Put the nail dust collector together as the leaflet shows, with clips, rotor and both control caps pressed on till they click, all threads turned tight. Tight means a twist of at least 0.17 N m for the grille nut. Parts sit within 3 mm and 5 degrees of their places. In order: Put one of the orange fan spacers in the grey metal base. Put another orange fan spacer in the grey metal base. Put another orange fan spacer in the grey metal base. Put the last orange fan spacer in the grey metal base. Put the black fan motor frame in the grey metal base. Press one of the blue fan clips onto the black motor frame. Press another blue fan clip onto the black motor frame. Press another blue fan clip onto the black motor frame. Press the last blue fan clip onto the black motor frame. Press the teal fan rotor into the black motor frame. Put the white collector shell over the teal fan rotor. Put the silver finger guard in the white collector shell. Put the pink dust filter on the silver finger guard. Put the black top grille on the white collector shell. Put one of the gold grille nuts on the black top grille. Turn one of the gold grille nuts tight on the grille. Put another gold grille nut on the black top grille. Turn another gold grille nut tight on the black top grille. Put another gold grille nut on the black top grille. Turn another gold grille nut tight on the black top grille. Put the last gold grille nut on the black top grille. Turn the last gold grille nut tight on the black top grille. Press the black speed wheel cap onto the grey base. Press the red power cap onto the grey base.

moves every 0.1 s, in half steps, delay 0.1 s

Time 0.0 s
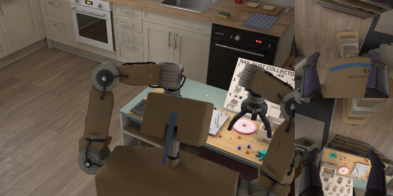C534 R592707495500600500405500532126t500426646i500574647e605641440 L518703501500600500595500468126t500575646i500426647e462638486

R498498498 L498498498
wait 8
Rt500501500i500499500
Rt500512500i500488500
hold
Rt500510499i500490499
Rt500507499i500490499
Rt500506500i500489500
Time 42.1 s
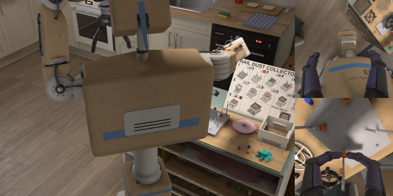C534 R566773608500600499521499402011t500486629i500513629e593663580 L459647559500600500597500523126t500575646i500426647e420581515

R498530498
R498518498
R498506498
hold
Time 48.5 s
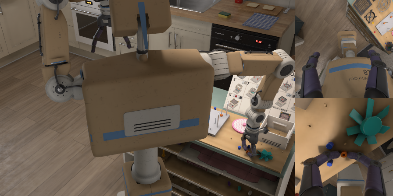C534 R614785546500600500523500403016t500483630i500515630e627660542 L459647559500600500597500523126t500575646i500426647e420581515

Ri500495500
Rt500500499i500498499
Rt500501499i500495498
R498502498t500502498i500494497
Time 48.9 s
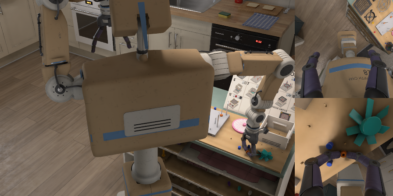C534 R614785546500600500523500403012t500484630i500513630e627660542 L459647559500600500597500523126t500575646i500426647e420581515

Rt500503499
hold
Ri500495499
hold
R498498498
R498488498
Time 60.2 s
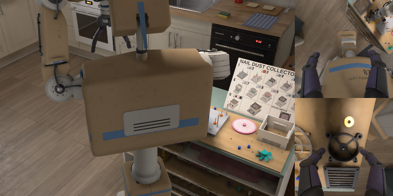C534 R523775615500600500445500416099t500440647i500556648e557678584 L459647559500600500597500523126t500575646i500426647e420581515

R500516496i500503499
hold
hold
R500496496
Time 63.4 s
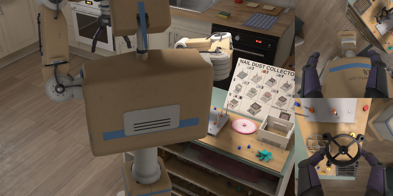C534 R539749614500600501445501416087t500446646i500550647e578659587 L459647559500600500597500523126t500575646i500426647e420581515

R606486489
R614492490
R612494490
R604494487
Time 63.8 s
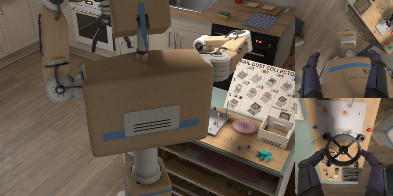C534 R563746612499600500445500416087t500446646i500550647e596654580 L459647559500600500597500523126t500575646i500426647e420581514

R584500489
R560512493
R530532494
R510548496500498500500
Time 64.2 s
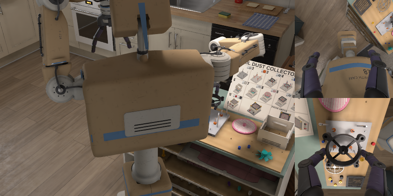C534 R580749610499600500445500416087t500446646i500550647e607654572 L459647559500600500597500523126t500575646i500426647e420581514

R502544498
R500530498
R498514496
R498500496
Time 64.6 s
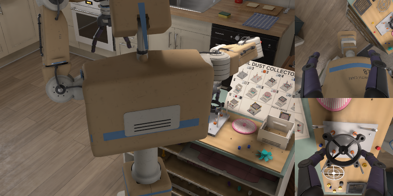C534 R581758610499600499446499416087t500446646i500550647e606658573 L459647559500600500597500523126t500575646i500426647e420581514

hold
hold
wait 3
R496496498
hold
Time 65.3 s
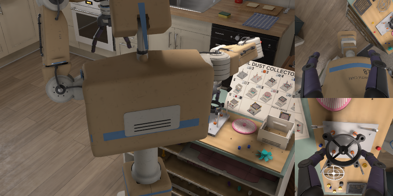C534 R581758610499600500446499416087t500446646i500550647e606659573 L459647559500600500597500523126t500575646i500426647e420581514

hold
hold
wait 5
R500508496
R500518496
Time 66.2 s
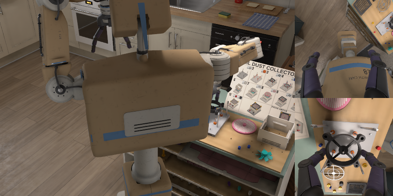C534 R580759611499600500446499416087t500446646i500550647e605659573 L459647559500600500597500523126t500575646i500426647e420581514

R498518496
R498518496
R498516498
R500518498
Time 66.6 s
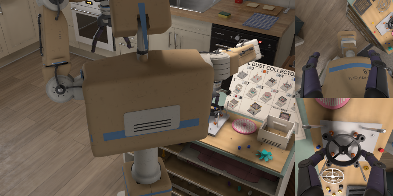C534 R580764610499600499446499416087t500446646i500550647e604661574 L459647559500600500597500523126t500575646i500426647e420581514

R498524496
R498530496
R498524496
R500514498
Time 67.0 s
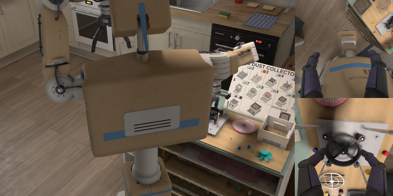C534 R580770610499600499446499416087t500446646i500550647e602665574 L459647559500600500597500523126t500575646i500426647e420581514

hold
hold
R498496496
hold
Rt500520499i500471497
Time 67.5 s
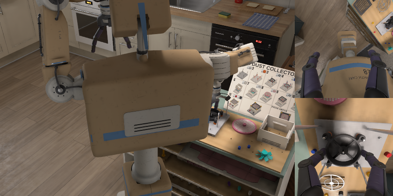C534 R580772610499600500446499416087t500446646i500550647e601666574 L459647559500600500597500523126t500575646i500426647e420581514

Rt500507500i500490500
Rt500499500i500501500
Rt500497500i500503500
Rt500495500i500504500
Rt500489500i500512500
Rt500492500i500510500
Rt500497500
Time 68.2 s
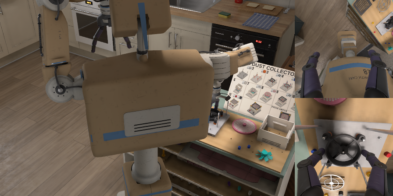C534 R580772610499600500446499416101t500439646i500557647e601666574 L459647559500600500597500523126t500575646i500426647e420581514

hold
hold
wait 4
R498494498
R498480498
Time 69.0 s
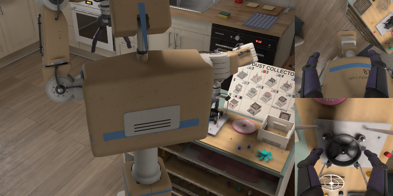C534 R580772610499600500446499416110t500436646i500563647e601666574 L459647559500600500597500523126t500575646i500426647e420581514

R500460496
R504436484500502500500
R510418472500504500500t500506500i500494500
R519416456t500513500i500488500
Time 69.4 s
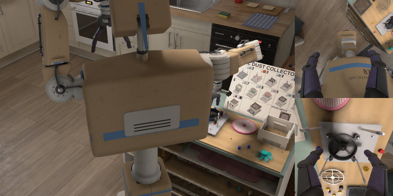C534 R581762609499600500445500416110t500436646i500563647e605662573 L459647559500600500597500523126t500575646i500426647e420581514

R525424442498504500500i500488500
R533450424498506500500t500507500i500488500
R539480411498506500500t500504500i500488500
R541510405498508500500t500504500i500488500
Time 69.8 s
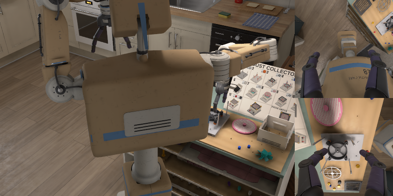C534 R588749595500600501442500418083t500449646i500549647e617654561 L459647559500600500597500523126t500575646i500426647e420581514

R541530405498508500500t500506500i500488500
R541542405498508500500t500508500i500488500
R539548407500508500500t500509500i500488500
R539550407500506500500t500508500i500488500
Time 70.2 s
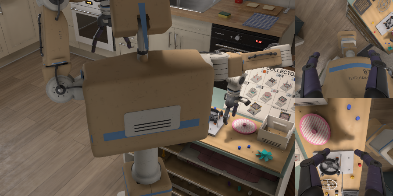C534 R597757575500600500437500422061t500457646i500534647e626654546 L459647559500600500597500523126t500575646i500426647e420581514

R539548411500506500500t500511500i500488500
R533540424500506502500t500512500i500495500
R527532436500504502500t500512500i500495500
R517524460502504500500t500505500i500498500
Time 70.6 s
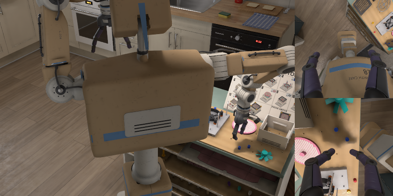C534 R605767557500600499434499425036t500470646i500523647e630652536 L459647559500600500597500523126t500575646i500426647e420581515

R508520478t500504499i500489497
R500510490500500500500t500505500i500499500
Rt500508498i500491497
Rt500503500i500504501
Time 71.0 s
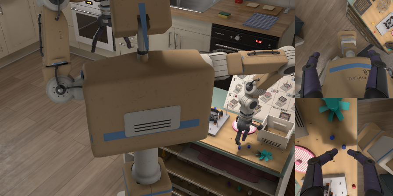C534 R607771553500600500433500426023t500477646i500517646e630653536 L459647559500600500597500523126t500575646i500426647e420581515

hold
Rt500498501
hold
hold
hold
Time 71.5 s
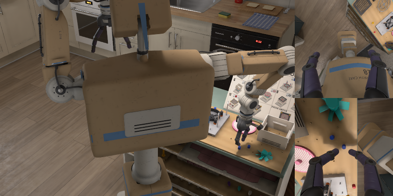C534 R606771553500600500433500426025t500479646i500520646e630653536 L459647559500600500597500523126t500575646i500426647e420581515

hold
R498510498
R496522498
R496528498
R496530498
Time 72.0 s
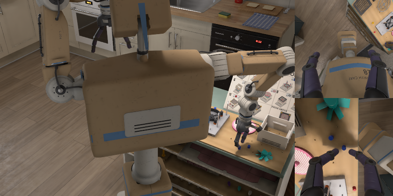C534 R606775553500600500433499426025t500479646i500520646e629655538 L459647559500600500597500523126t500575646i500426647e420581515

R498524498
R498512496
R498504496
hold
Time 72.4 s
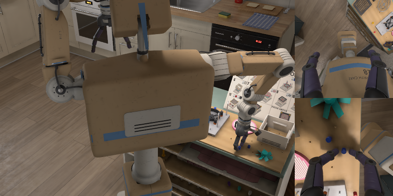C534 R606780553500600500433499426025t500479646i500520646e627659542 L459647559500600500597500523126t500575646i500426647e420581515

hold
Rt500504500i500496500
hold
Rt500504500i500496500
Rt500504500i500496500
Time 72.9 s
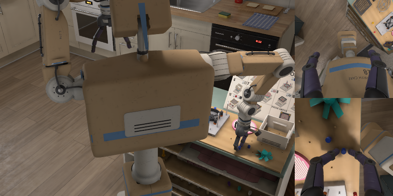C534 R606780553500600500433500426020t500481646i500518646e627659542 L459647559500600500597500523126t500575646i500426647e420581515

Rt500504500i500496500
Rt500504500i500496500
Rt500504500i500496500
Rt500501500i500498500
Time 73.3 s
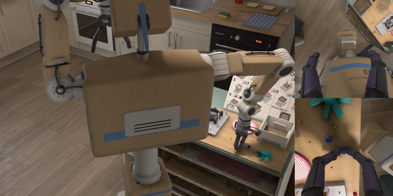C534 R606780553500600500433500426011t500486646i500514647e627659542 L459647559500600500597500523126t500575646i500426647e420581515

Rt500503498i500494497
Rt500504498i500492497
Rt500506498i500491497
Ri500492497
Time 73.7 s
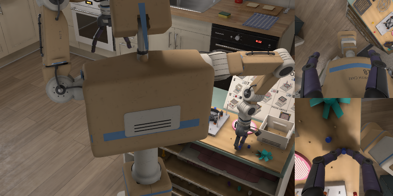C534 R606780553500600500433500426009t500486646i500513646e627659542 L459647559500600500597500523126t500575646i500426647e420581515

hold
hold
R498486498
R498474500
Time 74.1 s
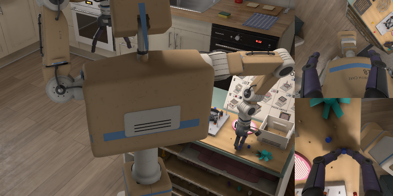C534 R606780553500600500433499426009t500487646i500513646e627659542 L459647559500600500597500523126t500575646i500426647e420581515

R494466508
R486458522500502500500
R475448544500506500500
R465440564500508500500
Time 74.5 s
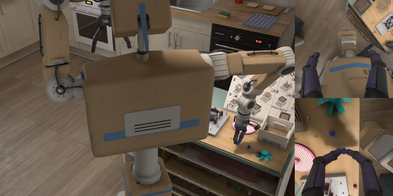C534 R604772557500600500432500427009t500487646i500513646e629655539 L459647559500600500597500523126t500575646i500426647e420581515

R459432575500508500500
R455428579498508500500
R455428579498508498500e479498554
R455432579500508498500e473492562
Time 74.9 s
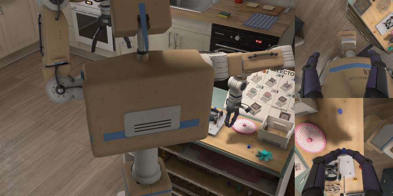C534 R595757574499600500428499431009t500487646i500513646e627654543 L459647559500600500597500523126t500575646i500426647e420581515

R453446583500510500500e465498568
R453464581500510500500
R461486565500508498500
R471506548
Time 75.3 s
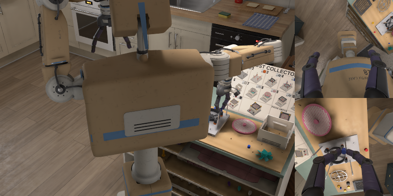C534 R586748592499600500423500436009t500487646i500512646e621654557 L459647559500600500597500523126t500575646i500426647e420581515

R484532524500502500500
R494548506
R498544498
R498528496
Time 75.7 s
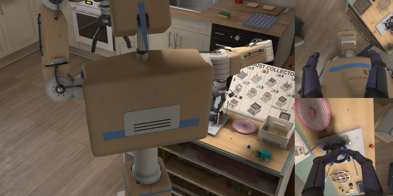C534 R583756597500600499422499437009t500487646i500512646e615657564 L459647559500600500597500523126t500575646i500426647e420581515

R500514496
hold
hold
R498496498
hold
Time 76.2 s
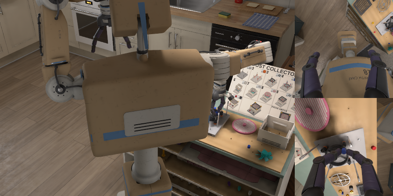C534 R583759597500600500422500437009t500487646i500512646e614659565 L459647559500600500597500523126t500575646i500426647e420581515

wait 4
R498508496
R498518496
R498520498
R498518498
